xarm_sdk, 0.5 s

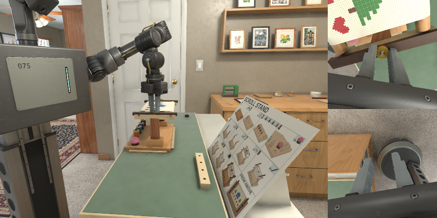R 400 -400 264, 0 0 -100, -81 -59 0, 31. L 402 284 206, 0 0 -100, 99 -10 0, 20. Base. Camera 811 -363 399, -47 85 -24, 87 49 -1
right.set_servo_cartesian([399.9, -399.7, 264.3, -179.9, -0.3, -53.7])
right.set_gripper_position(240)
left.set_servo_cartesian([402.4, 283.9, 206.3, 179.9, 0.1, 84.1])
left.set_gripper_position(154)
base.move(0.0, 0.0, 0.0)

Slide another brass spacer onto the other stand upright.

right.set_servo_cartesian([399.8, -399.7, 264.3, -179.9, -0.3, -53.7])
left.set_servo_cartesian([402.1, 283.9, 205.5, 179.9, 0.1, 84.1])
left.set_gripper_position(247)
base.move(0.1, 0.0, 0.0)
